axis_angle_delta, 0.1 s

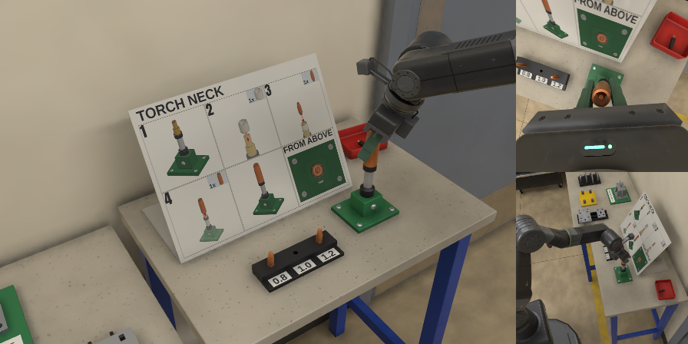R 663 85 976, 36 9 -93, 24 -97 0, 26. Camera 157 820 1574, 60 -53 -60, -68 -73 -3

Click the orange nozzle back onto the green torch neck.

position: 0.0 0.0 0.0; rotation: 0.95 0.31 -0.08 0.2; gripper: 5.5
